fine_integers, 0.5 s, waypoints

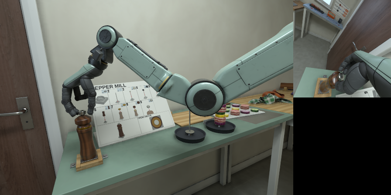R 809 136 200, 0 -1 -100, 95 33 0, 36, tips 19 28 149, 31 84 150, 8 84 150, -13 48 80. Base. Camera 404 488 325, 40 -90 -19, -92 -39 -6
80891,13583,20031,18203,25550,-99,3640,1920,2849,14941,3097,8408,15013,785,8390,15031,-1344,4809,7956,0,0,0

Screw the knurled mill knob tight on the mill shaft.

80964,13479,19934,7710,30496,-10,3625,1927,2858,14942,3098,8414,15014,783,8452,15026,-1347,4808,7966,-3,0,-1
